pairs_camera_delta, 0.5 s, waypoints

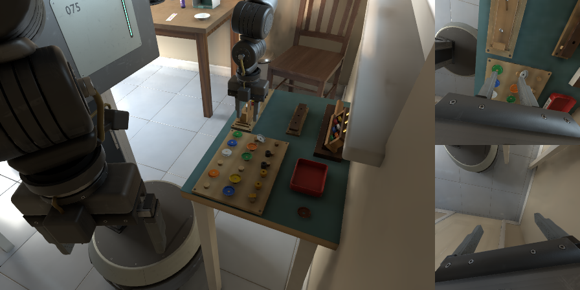R -133 123 348, 5 75 66, 100 -3 -4, 110. L 94 -94 861, 5 74 67, 91 24 -33, 43. Camera 588, -5 -75 -66

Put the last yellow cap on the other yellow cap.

R: position x=+0 y=+0 z=+0 | L: position x=-45 y=+151 z=-123 rotation rx=-0.1 ry=+0.6 rz=+0.1
